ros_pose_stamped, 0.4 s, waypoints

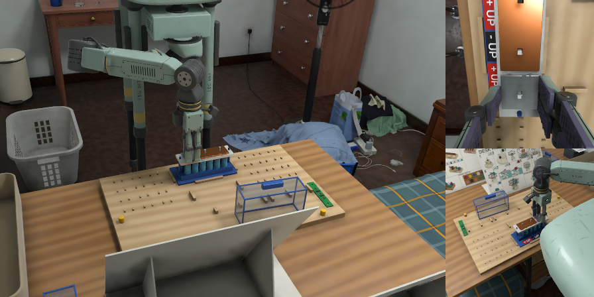R 586 -79 109, 0 0 -100, 100 5 0, 43. Base. Camera 1686 -408 833, -79 31 -53, 34 94 4
pose: {position: {x: 0.5864, y: -0.0794, z: 0.1093}, orientation: {x: -0.689, y: -0.724, z: 0.000, w: 0.001}}
gripper: {position: 0.0430}
base: {forward: 0.0000, left: 0.0000, turn_left: 0.000}

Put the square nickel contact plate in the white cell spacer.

pose: {position: {x: 0.5855, y: -0.0796, z: 0.1093}, orientation: {x: -0.689, y: -0.724, z: 0.000, w: 0.002}}
gripper: {position: 0.0581}
base: {forward: -0.0001, left: 0.0000, turn_left: 0.000}
